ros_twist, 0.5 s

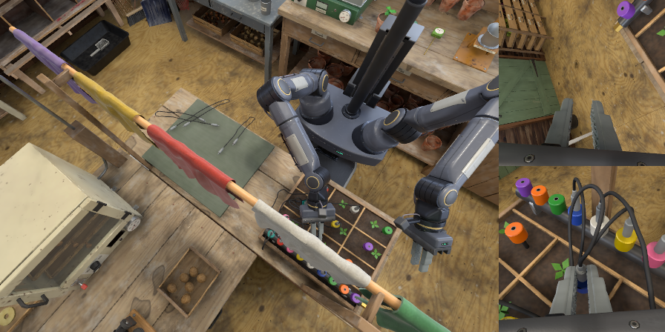R 605 140 136, 59 48 -65, 62 -78 -1, 11. L 532 397 270, 64 44 -63, -43 -47 -77, 20. Base. Camera 784 27 1018, -28 -26 -92, -58 82 -5

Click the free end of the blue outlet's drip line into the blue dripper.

right_twist: {linear: {x: 0.001, y: 0.001, z: 0.026}, angular: {x: -0.01, y: -0.01, z: 0.00}}
right_gripper: {position: 0.000}
left_twist: {linear: {x: 0.002, y: 0.000, z: -0.001}, angular: {x: 0.00, y: 0.00, z: 0.00}}
left_gripper: {position: 0.020}
cmd_vel: {linear: {x: 0.000, y: 0.000}, angular: {z: 0.000}}
